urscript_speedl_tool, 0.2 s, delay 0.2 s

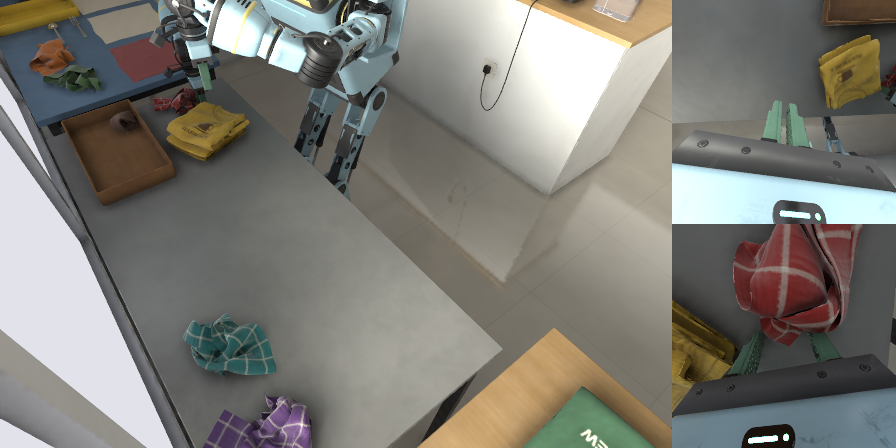R -490 941 1388, 0 100 0, -46 0 89, 60. L -320 603 976, 0 100 0, -34 0 94, 8. Base. Camera 954, 0 76 65, 100 0 0

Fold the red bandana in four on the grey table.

speedl(in_tool([0.000, 0.000, 0.000, 0.00, 0.00, 0.00]), a=5) # right
rq_move(130) # right
speedl(in_tool([0.000, 0.000, 0.000, 0.00, 0.00, 0.00]), a=5) # left
rq_move(234) # left
set_base([0.000, 0.000, 0.00])
